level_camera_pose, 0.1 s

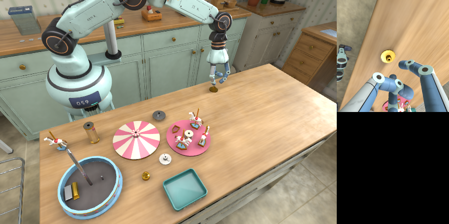R 243 489 696, 11 96 -24, 42 -26 -87, 33, tips 0 29 102, 20 11 147, -19 11 147. Base. Camera 548, 2 71 70, 100 -3 0
R561622424511596476542474413033t500500500i500500500m500500500 B500500500

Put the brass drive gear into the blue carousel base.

R562624425512597477542474413033
